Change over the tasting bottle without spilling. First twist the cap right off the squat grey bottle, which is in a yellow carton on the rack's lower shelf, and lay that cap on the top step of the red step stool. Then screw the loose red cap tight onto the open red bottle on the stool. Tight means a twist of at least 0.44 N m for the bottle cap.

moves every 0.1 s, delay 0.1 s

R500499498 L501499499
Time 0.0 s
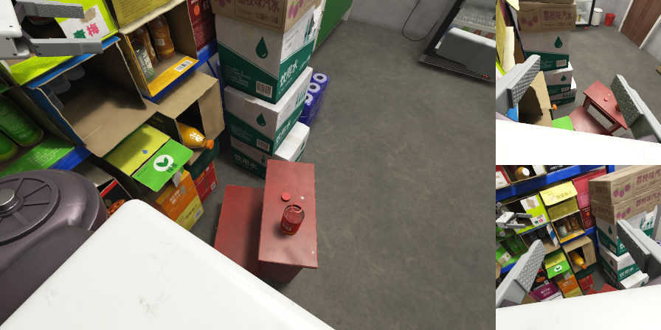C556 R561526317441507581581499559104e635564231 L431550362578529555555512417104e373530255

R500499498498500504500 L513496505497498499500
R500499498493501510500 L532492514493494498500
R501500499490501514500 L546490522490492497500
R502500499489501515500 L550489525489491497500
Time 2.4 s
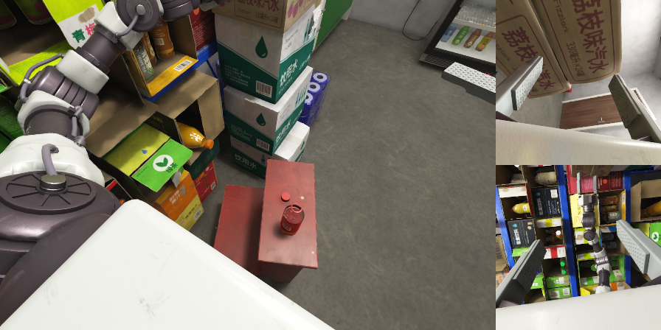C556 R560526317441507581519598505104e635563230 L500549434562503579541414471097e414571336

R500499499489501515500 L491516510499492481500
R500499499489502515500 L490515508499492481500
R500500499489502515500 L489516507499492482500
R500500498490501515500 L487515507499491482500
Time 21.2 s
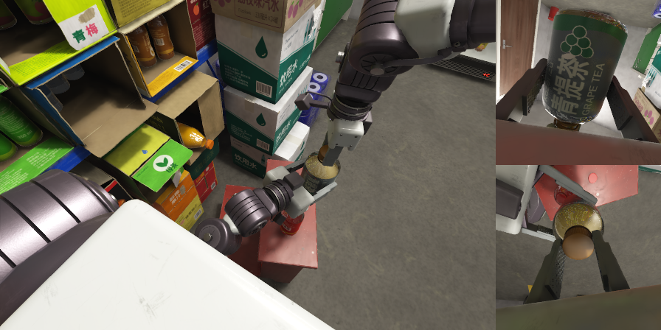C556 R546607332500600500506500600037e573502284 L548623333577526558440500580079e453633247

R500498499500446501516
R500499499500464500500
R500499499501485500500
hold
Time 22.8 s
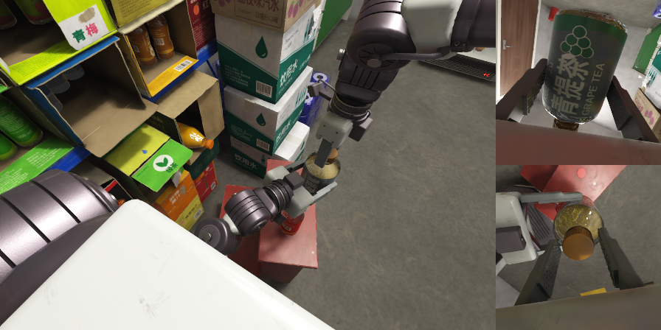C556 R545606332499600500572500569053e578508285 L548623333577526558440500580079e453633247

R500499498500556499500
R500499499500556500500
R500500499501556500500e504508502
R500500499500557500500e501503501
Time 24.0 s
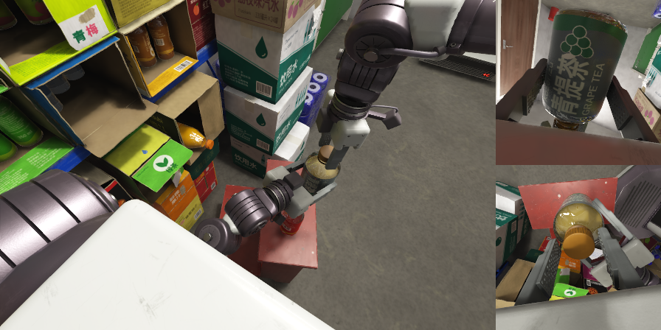C556 R546607332500600500497500400053e581514287 L548623333577526558440500580079e453633247

R500499498500556499500e499502501
R500499499500556500500e498500501
R500499499500553500500e498498500
R499499499501535500500
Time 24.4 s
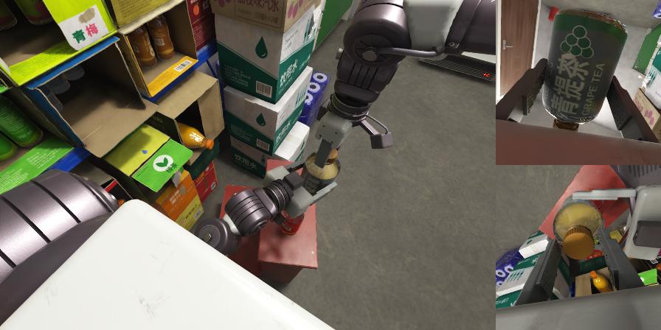C556 R546607332500600499435500424053e580514287 L548623333577526558440500580079e453633247

hold
R500499498500502500500
hold
hold
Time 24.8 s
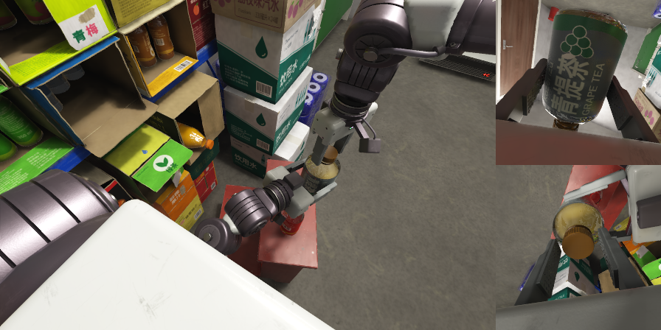C556 R546606332500600500415500448053e581514287 L548623333577526558440500580079e453633247

R500500499500500500460
R500499499500500500460
R500499499500500500460
R500499499500500500460
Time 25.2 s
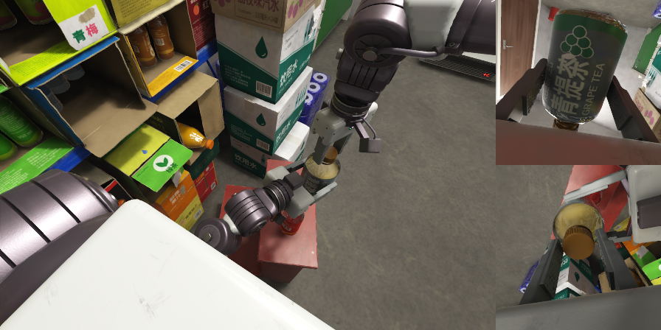C556 R546606332500600499415500448042e581514287 L548623333577526558440500580079e453633247

R500499499500500500462
hold
hold
hold
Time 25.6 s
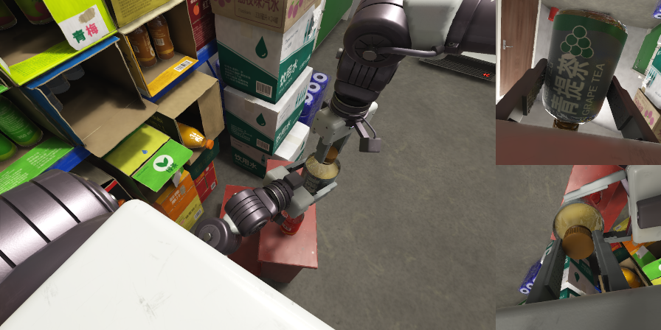C556 R546606332500600499415500448037e580514287 L548623333577526558440500580079e453633247

hold
hold
R500499498501488500500
R500499498501467500500
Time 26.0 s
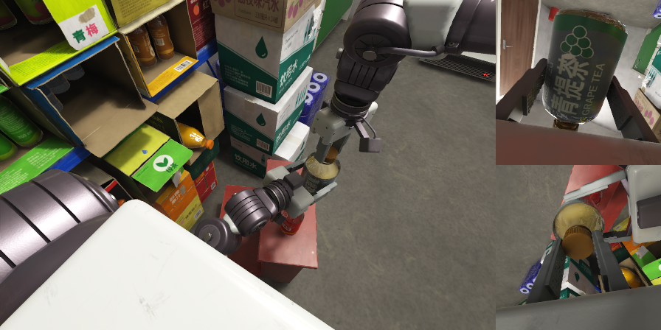C556 R546607332500600499415500447037e580514287 L548623333577526558440500580079e453633247

R500499498500450500500
R500499499500444500500e491487498
R500499499500443500500
R500498499500443500500
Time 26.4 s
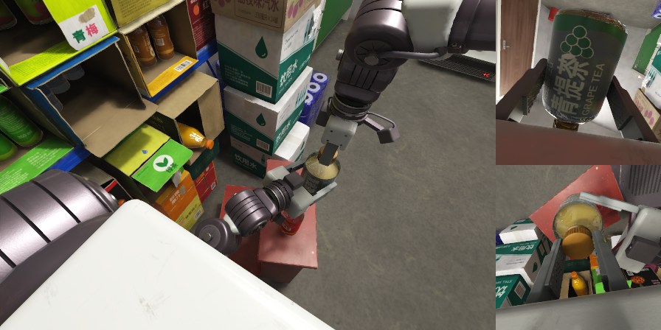C556 R545607332500600500457500409037e579511286 L548623333577526558440500580079e453633247

R500498499500444500500
R500499499500444500500e490488497
R500499499501443500500
R500498499501442500500
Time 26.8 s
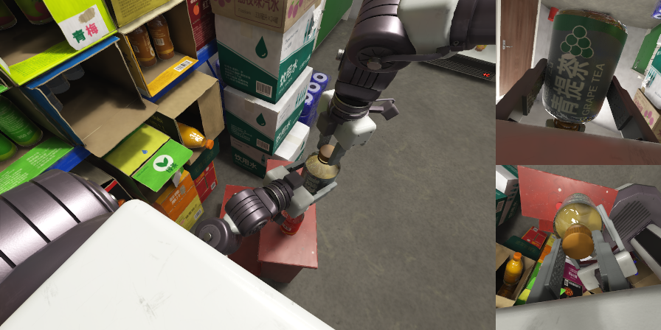C556 R546606332500600500543500410037e576506285 L548623333577526558440500580079e453633247

R500498499500443500500
R500499499500443500500e494495499
R500499499501443500500e500500500
R500499499501443500500
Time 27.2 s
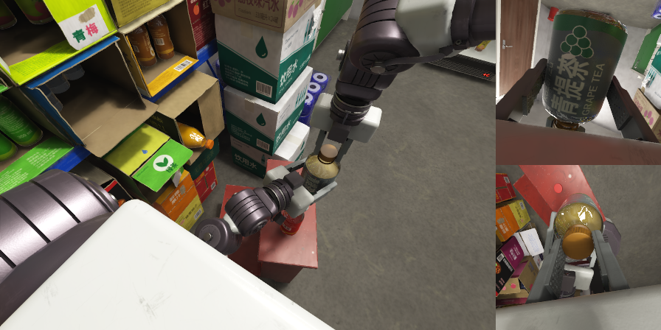C556 R546606332500600500595500469037e572502284 L548623333577526558440500580079e453633247

R500499499500443500500e501501501
R500498499500443500500e501502501
R500499499500455500514e504504501
R500499499500476500500
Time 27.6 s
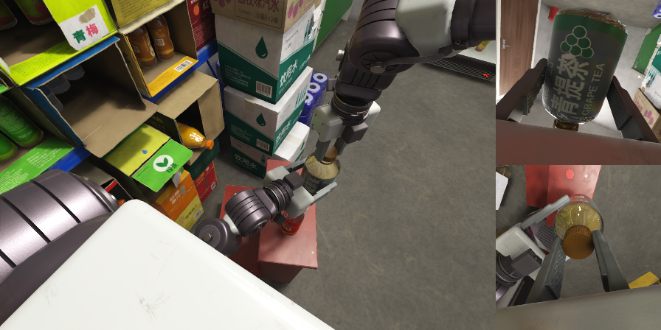C556 R546606332500600500593500537037e572502284 L548623333577526558440500580079e453633247

hold
hold
R499500499504500502500
R499500500510500506500
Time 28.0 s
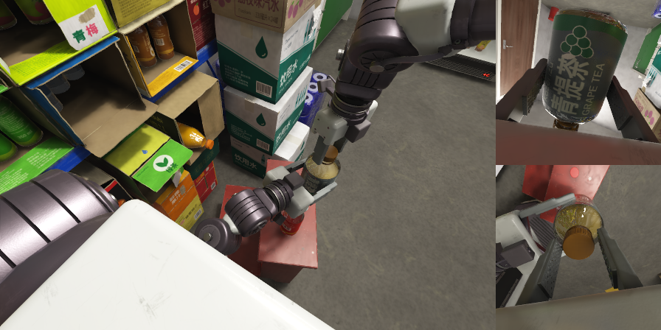C556 R545606332500600500583500556051e573502284 L548623333577526558440500580079e453633247

R499499501514500510500
R499498502515500511500
R498498502516500511500
R497498502516500510500
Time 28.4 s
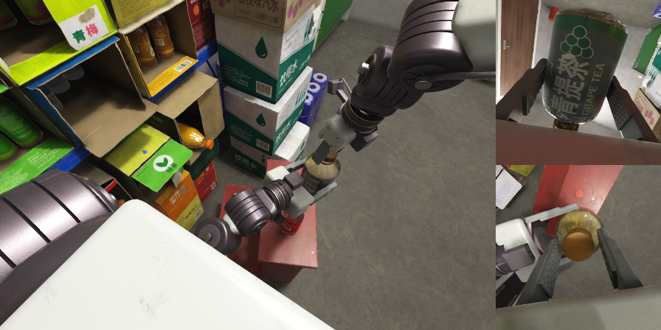C556 R545606333487597518583500556051e585503279 L548623333577526558440500580079e453633248

R497497502516500510500
R497497502516500510500
R498497501516500511500
R498496501515500511500
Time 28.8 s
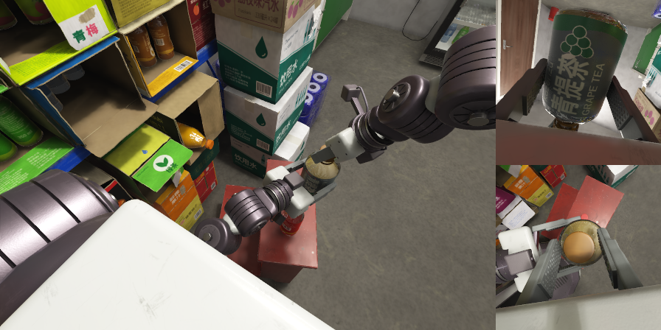C556 R544605334474588539583500556051e600507272 L548623333577526558440500580079e453633247

R498496501515500510500
R498496502516500510500
R498496501513500508500e524524485
hold
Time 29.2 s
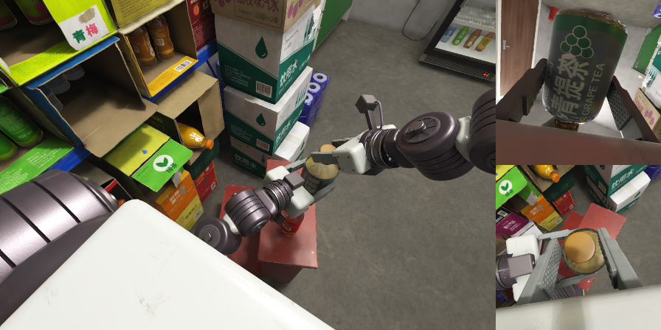C556 R543604335462573557583500556051e613517265 L548623333577526558440500580079e453633248

R499498500502500501500
hold
R499500499500500500460
R499500499500500500460
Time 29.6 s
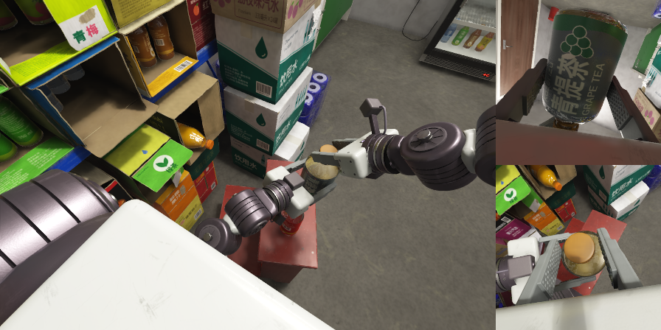C556 R543604335461571559583500556051e616520263 L548623333577526558440500580079e453633247

R499499499500500500460
R499499499500500500460
R499499499500500500490
R500499499500500500490
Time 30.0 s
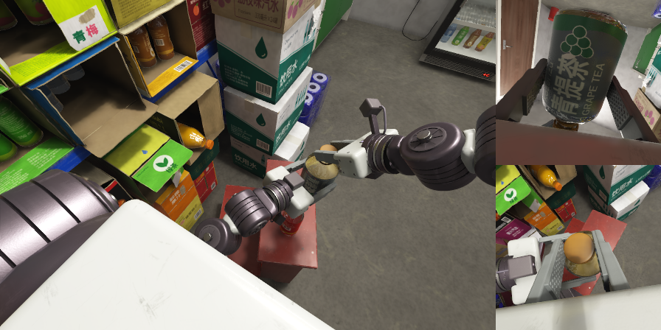C556 R543604335461571559583500556037e616520263 L548623333577526558440500580079e453633247

R500499499500500500490
hold
R499499499500496500500
R498499498500488500500
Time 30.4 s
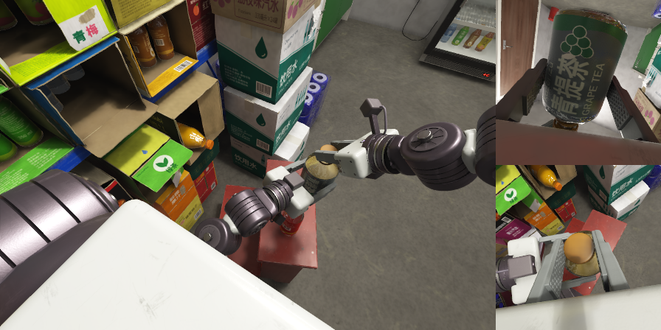C556 R543604335460571559583500556037e616520263 L548623333577526558440500580079e453633247

R498497498500486500500
R498495498
R499492498
R499491499
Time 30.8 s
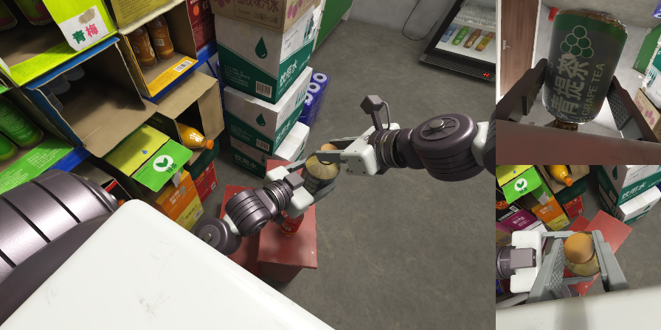C556 R542603335453571553574500567037e618521261 L548623333577526558440500580079e452633247

R499493499
R499496499
hold
hold
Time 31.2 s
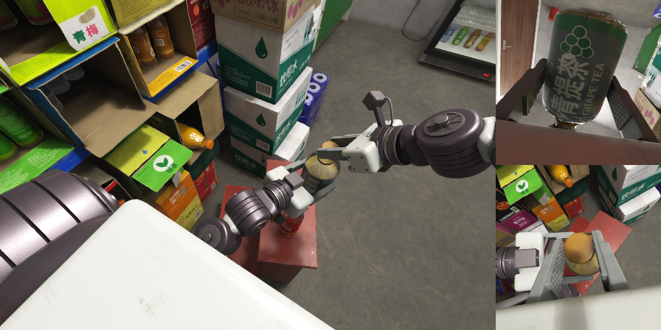C556 R543601335453571553575500567037e618520261 L548623333577526558440500580079e453633247

hold
R499492499
R499486499 L498498501
R499483499 L493499511500496499500
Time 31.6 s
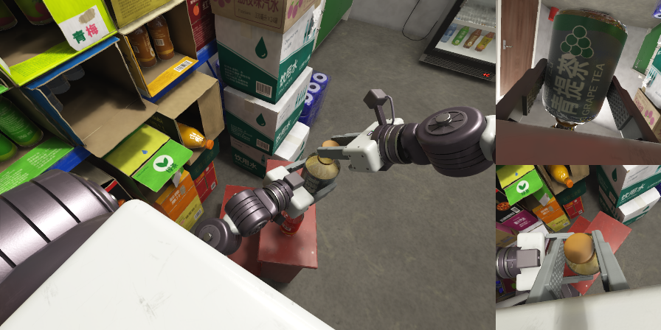C556 R543599335453571553575500567037e618519260 L548623333577526558440500580079e453633247

R499486499 L487501524500492499500
R500491500 L480502539501488500500
R500498500 L474502548501485500500
R501510503e500507504 L468501552500482500500
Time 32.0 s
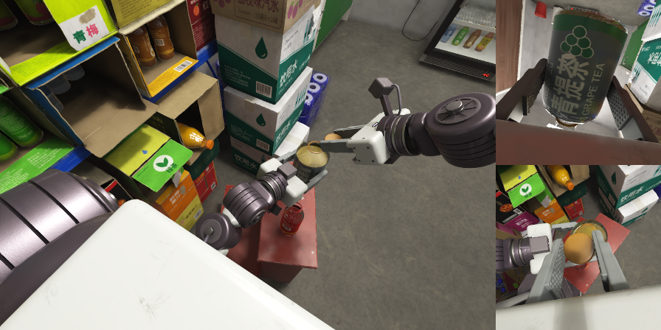C556 R543594335453571553575500567037e617515259 L543624342572526565433500574079e455633249

R502521505e500515508 L464500551500482499500
R504534508e501526512 L461499549500482499500
R506542512500501500500e500533515 L460498548501482500500
R507547515500502500500e499538516 L459497546501481500500
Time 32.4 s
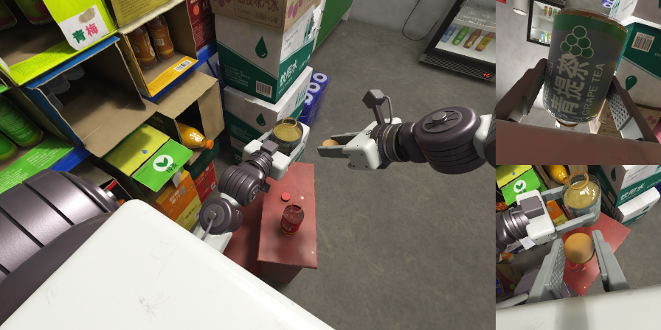C556 R544602337453571553575500567037e617520262 L529625363554526580417500556079e461634253

R506547517501502500500e497540516 L458496545500481500500
R506547517501502500500e495540515 L457495544500481500500
R506546517e492538515 L456494543500481500500
R506546516500502500500e492539512 L455494541501481499500e525498527
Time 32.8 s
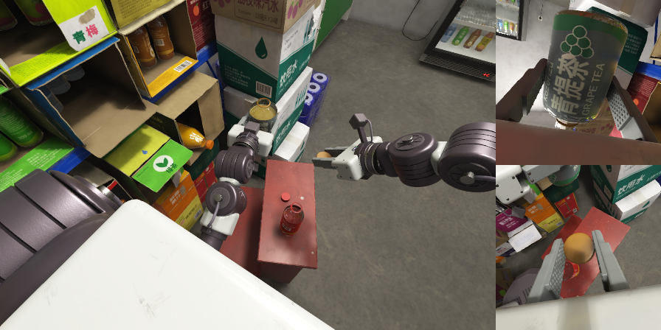C556 R547624345454571554576500565037e616536268 L510625384529526592405500530079e470634260

R506546516500502500500e493547508 L455493539501481499500e525497530
R506547515501503500500 L457493536501481500500e525496532
R506546514501503500500 L459490534500480500500e526491534
R505547512501503500500 L461489529500480500500e526488534
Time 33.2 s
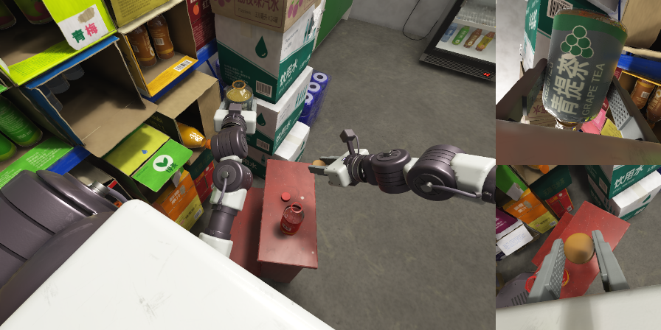C556 R549643352455570555578501562037e613553271 L493622399503526596400500504079e479632271

R505547512500503499500 L463489525500480500500e523487534
R506548511500503499500 L465488522501480500500e514488536
R505549510500503500500 L467486519501480500500e512487537
R502549507501504500500 L470484515501481500500
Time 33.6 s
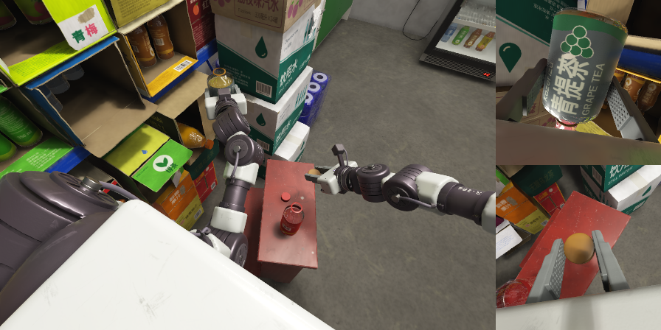C556 R551660356457571556580500560037e606568274 L479620408480527594402500479079e487628284

R499546504501504500500 L473484511501481500500
R497538501 L476483507501480501500
R497527500500502500500 L478483504500480501500
R498513499500502499500 L479484501500481500500
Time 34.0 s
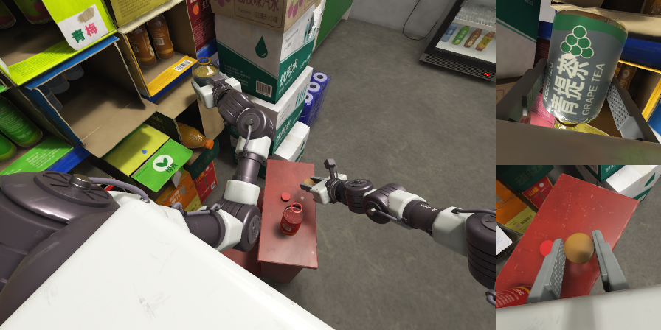C556 R551681359459570558582501557037e596584274 L467614414452526584413500450079e494621297

L479484498501481500500
L479485496501481500500
L477485495500480500500
L473485495500480500500e511470529
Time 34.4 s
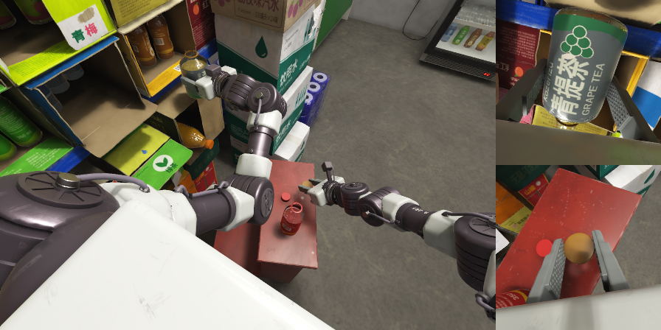C556 R550683359461571559583500555037e594587274 L458609413431526568430500429079e501611307

L469485495501481500500e509469529
L463486498501483500500e506469528
L458487502500485500500e501468530
L457491508500490500500e493475528
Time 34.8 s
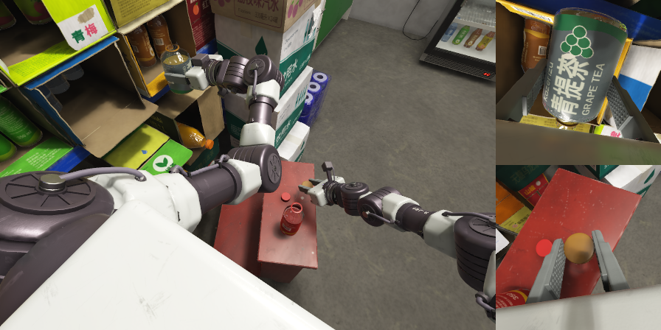C556 R550683358461571559583500555037e594587274 L444604413416526548451500413079e504600318

L460495513500495500500
L461498516
L462498517501500501500
L464498515
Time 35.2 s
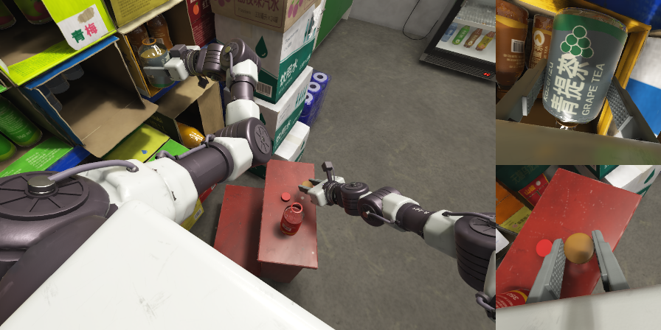C556 R550683358461571559583500555037e594587274 L427603418413527541457500410079e499592328

L468498514
L473499512
L476500510
L481501508
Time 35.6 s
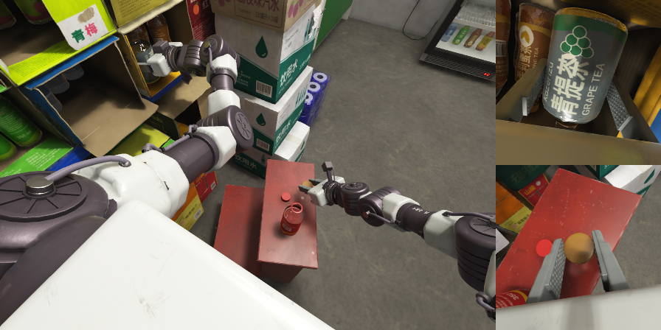C556 R550683358461571559583500555037e594587274 L415604424413526541457500410079e489591334

L485503505500500500500
L491503502
L497503500
hold
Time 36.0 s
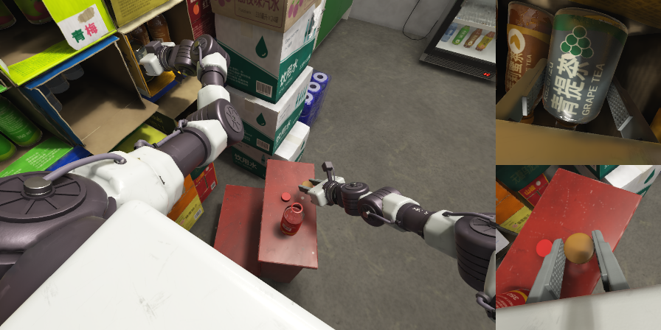C556 R551683358461571559583500555037e594587273 L409606427413527541457500410079e484589337

hold
hold
hold
R500510499 L500500498500500500510
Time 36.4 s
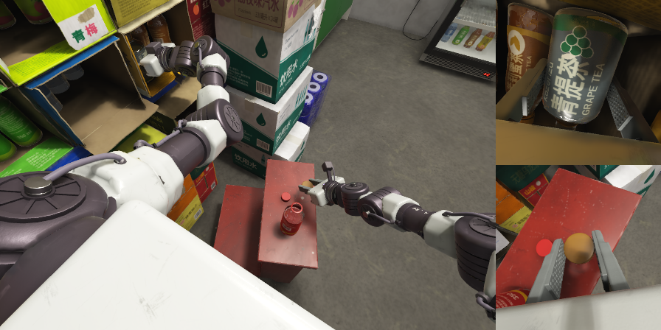C556 R550683358461571559583500555037e594587274 L409607427413526541457500410079e483589337

R500520499 L501500497500500500509
R500525499e477528495 L506499495
R500522499 L513497492
R501518498 L521496488
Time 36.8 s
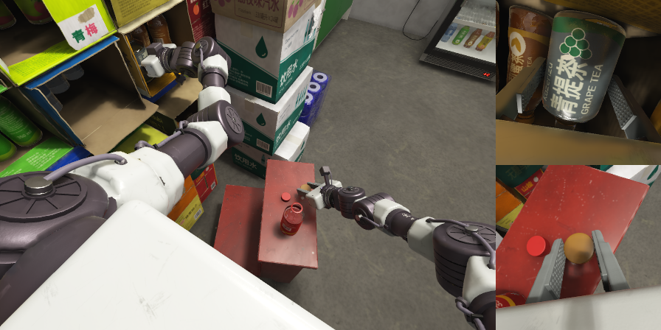C556 R550691359461571559583500555037e589593273 L411607426413526541457500410088e484590337

R500512498 L530495484
R500505499 L540493479
R500501499500500500511 L546492475
L551493475500503500500
